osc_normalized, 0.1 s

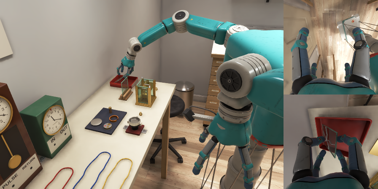R 614 -503 73, 40 -15 -91, -37 88 -30, 44, tips 0 -29 123, 29 0 123, 0 28 123, -28 0 123. L 299 340 234, 0 0 -100, 40 -91 0, 126, tips 0 73 123, 73 0 123, 0 -73 123, -73 0 123. Base. Camera 473 663 604, 2 -86 -51, -100 -1 -3

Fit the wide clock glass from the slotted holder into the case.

[-0.022, 0.007, -0.047, 0.001, 0.013, -0.003, 0.30, 0.000, 0.000, 0.000, 0.000, 0.000, 0.000, 0.000, 0.000, 0.000, 0.000, 0.000, 0.000, 0.000, 0.000, 0.000, 0.000, 0.000, 0.000, -1.00, 0.000, 0.000, 0.000, 0.000, 0.000, 0.000, 0.000, 0.000, 0.000, 0.000, 0.000, 0.000, 0.000, 0.000, 0.000]
